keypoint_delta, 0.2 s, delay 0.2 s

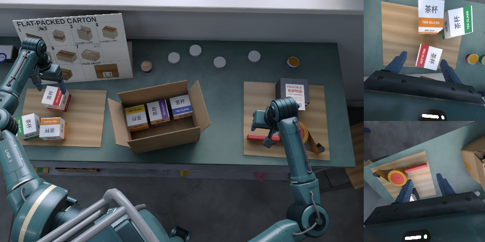R 281 1006 293, -1 100 2, -99 -1 12, 60. L -513 1105 484, -6 94 -33, -99 -1 15, 86. Base. Camera 1265, 0 95 30, 100 0 0

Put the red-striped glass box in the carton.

R500500500 L482513506497498499496498494 B500500500
